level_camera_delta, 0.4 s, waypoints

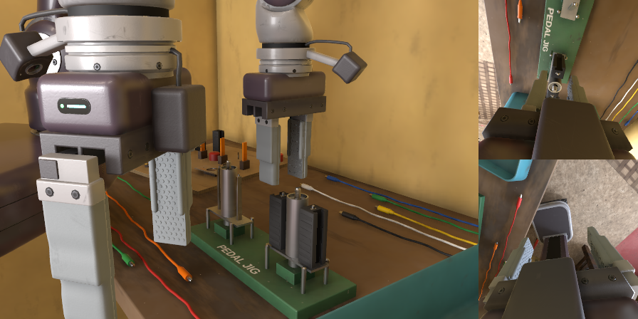R -69 134 255, 0 100 0, -29 0 -96, 94. L 55 150 518, 0 100 1, 82 -1 58, 37. Base. Camera 304, 0 25 97, 100 1 0

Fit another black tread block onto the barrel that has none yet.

R500500500 L502469579503519499502 B500500500
